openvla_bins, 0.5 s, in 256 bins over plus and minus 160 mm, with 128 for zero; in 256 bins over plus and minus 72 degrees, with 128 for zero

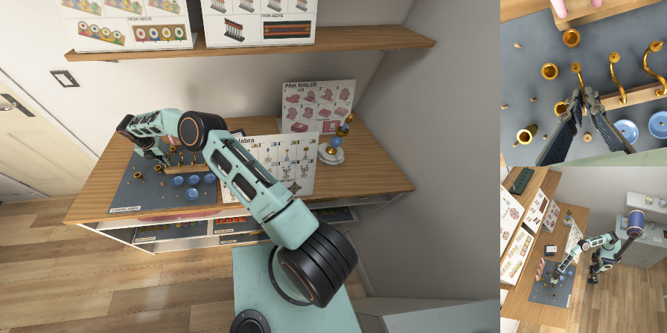R -420 -21 837, -2 41 91, 99 -9 6, 7. Base. Head -7 53. Camera 715, 0 -60 -80

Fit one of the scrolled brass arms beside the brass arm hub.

129 119 117 128 128 128 1 128 128 128 128 128
